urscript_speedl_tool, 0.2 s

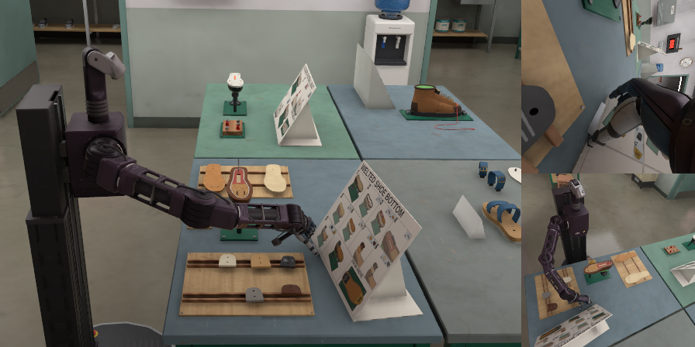R 172 947 1575, 57 82 10, -18 0 98, 53, tips 13 -5 105, 13 84 105, 5 36 62, -9 34 55, -18 33 50. Base. Camera 970, 1 41 91, 100 -2 0

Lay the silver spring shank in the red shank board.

speedl(in_tool([0.006, 0.002, 0.044, 0.00, 0.00, 0.00]), a=5)
rq_move(84)
set_thumb([0.000, 0.000, 0.000])
set_index([0.000, 0.000, 0.000])
set_middle([0.000, 0.000, 0.000])
set_ring([0.000, 0.000, 0.000])
set_little([0.000, 0.000, 0.000])
set_base([0.000, 0.000, 0.00])
